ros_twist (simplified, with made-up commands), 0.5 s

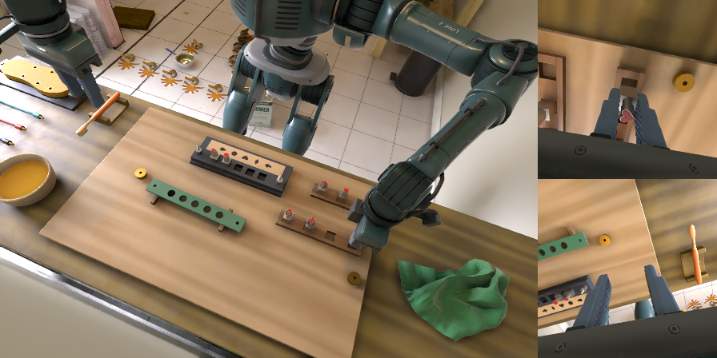R 543 -150 1085, 0 0 -100, 0 -100 0, 40. L 466 419 914, 0 0 -100, 100 8 0, 18. Base. Camera 774 316 1486, -50 -19 -84, -46 88 8

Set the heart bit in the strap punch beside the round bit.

right_twist: {linear: {x: 0.000, y: 0.000, z: 0.000}, angular: {x: 0.00, y: 0.00, z: 0.00}}
right_gripper: {position: 0.040}
left_twist: {linear: {x: -0.019, y: -0.166, z: 0.065}, angular: {x: 0.00, y: 0.01, z: -1.57}}
left_gripper: {position: 0.012}
cmd_vel: {linear: {x: 0.000, y: 0.000}, angular: {z: 0.000}}
